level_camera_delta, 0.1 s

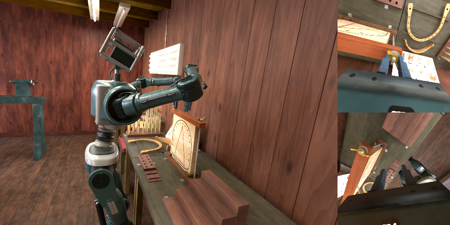R 120 166 996, 0 100 0, -41 0 -91, 43. L 70 232 1442, 0 100 1, -38 -1 93, 22. Base. Camera 653, 2 19 98, 100 -8 0

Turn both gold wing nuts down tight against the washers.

R500500500 L499500500500523501478 B500500500
